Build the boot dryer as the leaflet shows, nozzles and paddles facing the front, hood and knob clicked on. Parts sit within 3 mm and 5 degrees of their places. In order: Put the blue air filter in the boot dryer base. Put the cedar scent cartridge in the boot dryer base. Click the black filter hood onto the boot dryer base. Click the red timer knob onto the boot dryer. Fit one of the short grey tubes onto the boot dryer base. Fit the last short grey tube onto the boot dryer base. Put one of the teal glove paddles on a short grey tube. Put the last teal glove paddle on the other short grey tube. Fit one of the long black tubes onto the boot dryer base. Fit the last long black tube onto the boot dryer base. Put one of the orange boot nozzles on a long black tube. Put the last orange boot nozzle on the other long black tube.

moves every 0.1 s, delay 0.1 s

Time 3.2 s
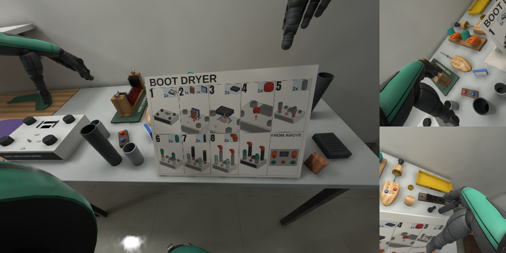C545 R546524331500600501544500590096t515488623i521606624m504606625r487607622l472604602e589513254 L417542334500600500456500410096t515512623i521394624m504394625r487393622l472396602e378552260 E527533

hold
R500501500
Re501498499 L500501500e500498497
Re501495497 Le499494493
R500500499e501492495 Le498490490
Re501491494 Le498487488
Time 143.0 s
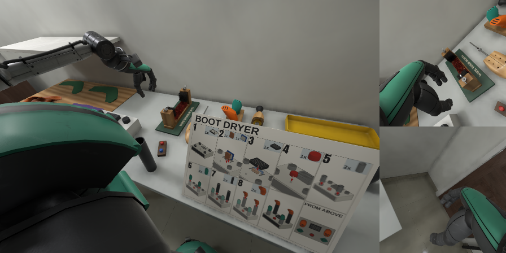C543 R637575223500600500599500516069t515505624i523588626m506588625r490540566l479539560e590534136 L460572382491599507449502414037t515479624i524427626m507427625r490460566l479461560e392525293 E546538

L553509514502503502500
L553509514502504502500
L553510514502503502500
L553510514502503502500
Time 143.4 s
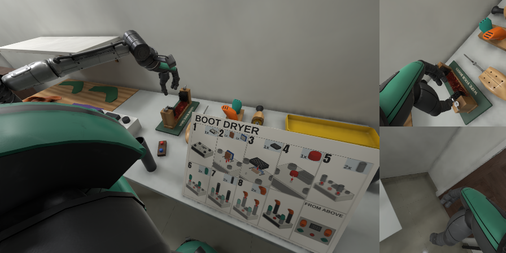C543 R637574223500600500599500516069t515505624i523588626m506588625r490540566l479539560e590534136 L482576388488599510445502417037t515479624i524427626m507427625r490460566l479461560e402529311 E546538

L553510514502503502500
L553510514502504503500
L553511514502503503500
L552512513502503502500
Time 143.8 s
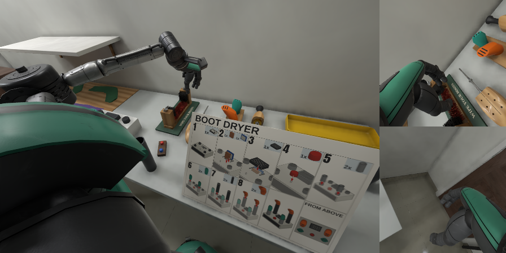C543 R637574223500600500599500516069t515505624i523588626m506588625r490540566l479539560e590534136 L504580393485598512441501419037t515479624i524427626m507427625r490460566l479461560e418537327 E546538

L552512513502503502500e546516525
L552512514502504502500e547513521
L552513514502504502500e550511518
L552515514502503502500
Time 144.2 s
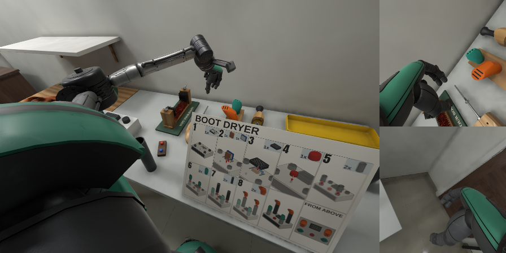C543 R637575223500600500599500516069t515505624i523588626m506588625r490540566l479539560e590534136 L523585398483598514437500422037t515479624i524427626m507427625r490460566l479461560e438543336 E546538

L551516514502503502500
L550517514502503502500
L546519513502503502500
L540521511502503502500
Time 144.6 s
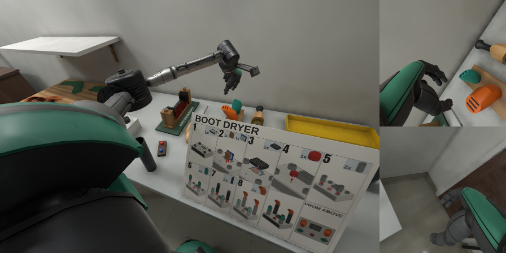C543 R637575223500600500599500516069t515505624i523588626m506588625r490540566l479539560e590534136 L544593404480597516434499425037t515479624i524427626m507427625r490460566l479461560e461548338 E546538

L526519508502502501500
L513515504
L503508503
hold
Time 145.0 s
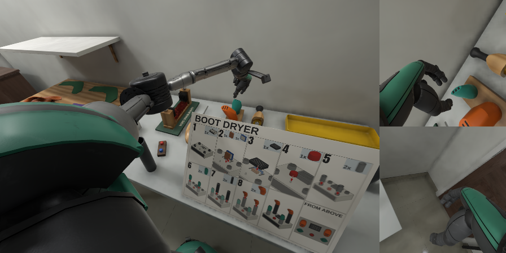C543 R637575223500600500599500516069t515505624i523588626m506588625r490540566l479539560e590534136 L551599406479596518433499426037t515479624i524427626m507427625r490460566l479461560e470550337 E546538

hold
hold
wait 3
L499499500
hold
